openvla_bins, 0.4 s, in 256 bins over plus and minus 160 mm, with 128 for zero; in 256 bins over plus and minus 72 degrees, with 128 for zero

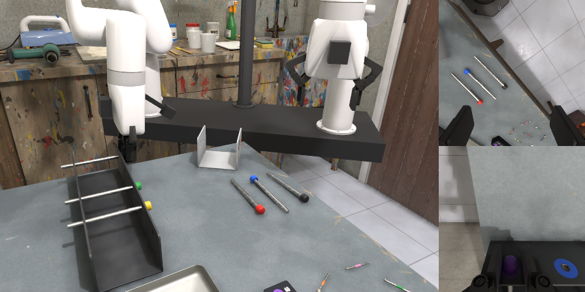R -206 6 727, -10 92 38, 45 39 -81, 27. L 211 -88 636, -1 90 43, 98 10 -18, 89. Camera 389, 1 -90 -43

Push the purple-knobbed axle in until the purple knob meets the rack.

140 121 130 128 128 129 79 140 125 126 128 125 126 255
